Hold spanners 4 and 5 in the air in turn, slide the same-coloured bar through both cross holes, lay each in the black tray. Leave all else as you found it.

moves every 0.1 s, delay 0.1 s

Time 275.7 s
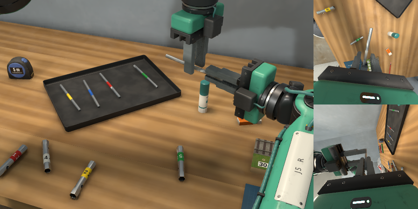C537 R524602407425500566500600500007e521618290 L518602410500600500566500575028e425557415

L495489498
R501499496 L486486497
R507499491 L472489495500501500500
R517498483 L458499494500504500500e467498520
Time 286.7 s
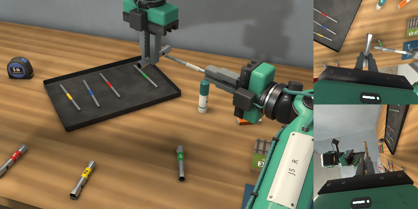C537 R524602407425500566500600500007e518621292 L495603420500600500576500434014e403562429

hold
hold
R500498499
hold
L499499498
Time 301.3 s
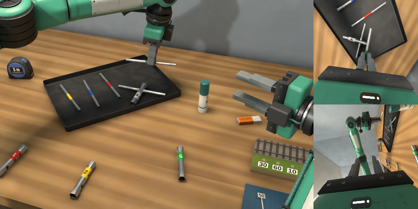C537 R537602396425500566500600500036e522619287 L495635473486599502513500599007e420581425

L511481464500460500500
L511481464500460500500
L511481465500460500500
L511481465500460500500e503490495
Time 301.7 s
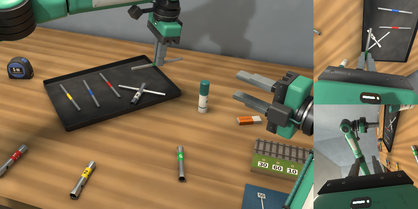C537 R538602396425500566500600500036e522619287 L500628458487599495457499590007e420576424

L512482465500460500500e503490495
L512481465500460500500e503491496
L512482465500460500500e501491496
L512481465500460499500e500489497
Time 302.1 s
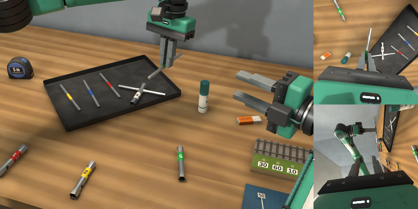C537 R538602396425500566500600500036e522619287 L505621444492599488415499552007e420571424

L512481466500460499500e500488496
L512481466500460500500e501489495
L512481466500460500500e502488494
L512481467500460500500e503486493
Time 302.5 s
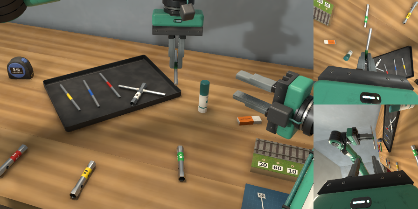C537 R538602396425500566500600500036e522619287 L511612429501599486401500490007e418564422

L512481467500460500500e503484491
L512481468500462499500
L511482469500465499500
L509485474500472500500
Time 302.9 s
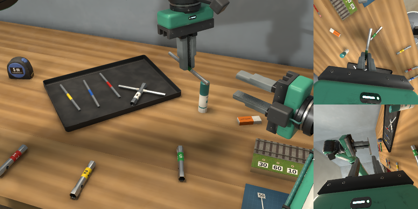C537 R538602396425500566500600500036e522619287 L516606417508599488417500444007e418558420

L507487478500480500500
L505492485500488500500
L502495493
hold
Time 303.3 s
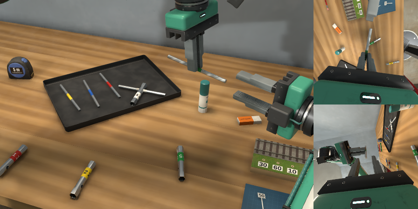C537 R538602396425500566500600500036e522619287 L519602409510599491434500425007e419554417

hold
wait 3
L499499500
hold
hold
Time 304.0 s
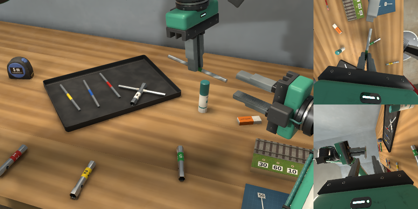C537 R538602396425500566500600500036e522619287 L519602410510599491434500425007e419553417

hold
R495499501
R490498505
R484498510
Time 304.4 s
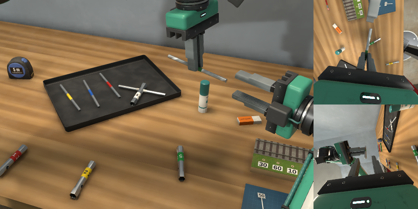C537 R537602397425500566500600500036e522619287 L519602410510599491434500425007e419554417

R480498513 L499499499
R479498515
R480498514
R484499511
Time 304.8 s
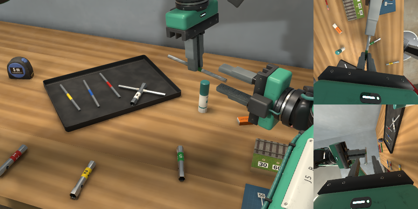C537 R529602403425500566500600500036e520621290 L519602410510599491434500425007e419554417

R489499507
R495499503
hold
hold
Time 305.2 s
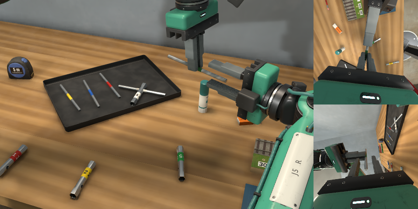C537 R525602406425500566500600500036e518621292 L519602410510599491434500425007e419554417

hold
R499499498500500500464
hold
hold
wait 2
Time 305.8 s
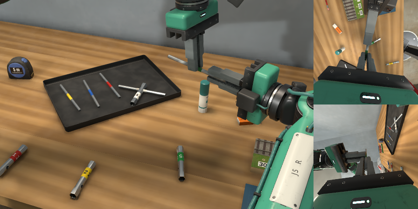C537 R525602406425500566500600500007e518621292 L519602410511599490434500425007e419554417

hold
hold
hold
L499499499500500500521
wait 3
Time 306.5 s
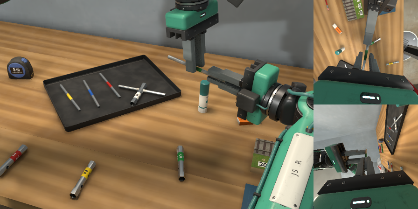C537 R525602406425500566500600500007e518621292 L519602410511599490434500425028e419554417

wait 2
R502498495 L499495497
R508498490 L497488496
R518498481 L490486489501501500500e495491498
R528499472 L479490479501503500500e485489503
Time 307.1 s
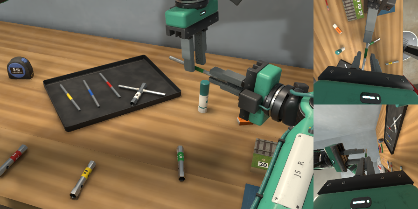C537 R528602404425500566500600500007e520621290 L518599409511599490434500425028e418551417

R536499465 L477507477501510501500e488498506
R542498460 L485532484502520503500e500514507
R544499460 L496552494503527504500e513525506
R541500464 L505558501504529503500e519530504
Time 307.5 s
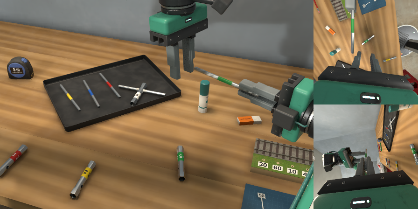C537 R544601389425500566500600500007e525616283 L511607402506599492420500440028e415554420

R531499470 L507557503504530502500e520529501
R520497478 L505557502504530502500
R511498486e497487508 L502552498504528501500
R503499494 L498546493504524500500
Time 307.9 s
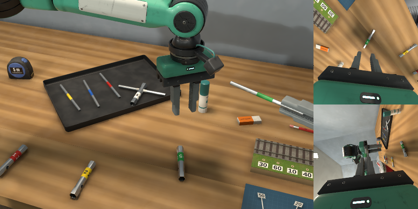C537 R556602379425500566500600500007e527611282 L514628403501600495404500474028e421563420

L495535490503517500500
L494524490502510500500
L496513493
hold
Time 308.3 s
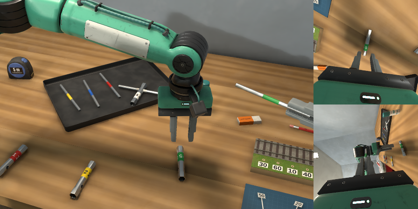C537 R558602378425500566500600500007e526610284 L513644400500600500400500500028e423570421

L499500499
hold
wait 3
R496499498 L499498500
R495499498
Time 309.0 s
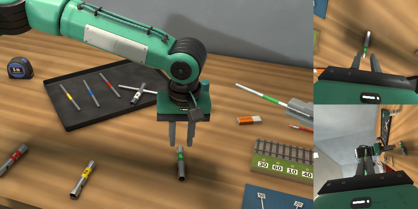C537 R558602378425500566500600500007e526610284 L512646399500600500400500500028e423571421

hold
hold
hold
L500507499500501500500e506503497
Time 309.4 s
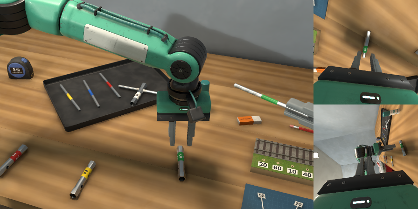C537 R557602378425500566500600500007e527612283 L512646399500600500400500500028e423571421

L500516498
L500524498501501500500
L500527498501501499500
L499523498500501500500
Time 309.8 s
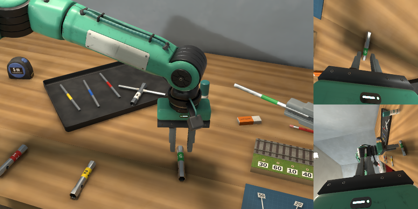C537 R557602378425500566500600500007e527612283 L513653399500600500400500502028e425575421

L499514499
L499506499
hold
hold
